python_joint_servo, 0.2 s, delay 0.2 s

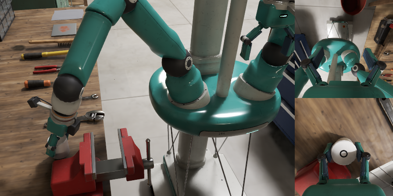R joints 49 15 101 -44 49 -81, 278 -619 908, -17 -29 -94, -86 51 0, 55. L joints -52 32 63 -12 101 51, 364 -73 1187, 0 0 -100, 0 -100 0, 96. Torso joints 507. Camera 913 -473 1502, -80 16 -58, 19 98 0
right.servo_j([0.856, 0.266, 1.771, -0.763, 0.858, -1.416])
right.gripper.move(0.055)
left.servo_j([-0.907, 0.551, 1.104, -0.216, 1.762, 0.896])
left.gripper.move(0.096)
torso.move(0.507)

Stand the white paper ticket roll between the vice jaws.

right.servo_j([0.783, 0.113, 1.696, -0.669, 1.018, -1.689])
right.gripper.move(0.046)
